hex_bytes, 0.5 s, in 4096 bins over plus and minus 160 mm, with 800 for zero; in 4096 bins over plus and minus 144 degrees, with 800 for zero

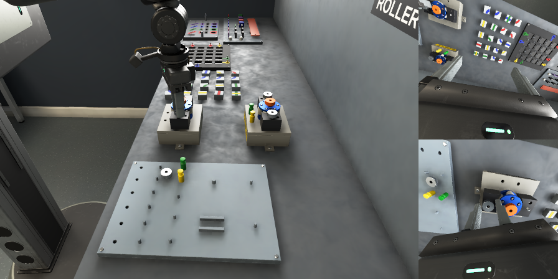R -85 360 591, 0 100 0, -33 0 95, 32. L -13 117 875, 0 100 0, -3 0 100, 110. Base. Camera 449, -1 62 79, 100 2 0

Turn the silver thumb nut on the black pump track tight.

8018027FC8008015EFB74800800800800800800000800800800
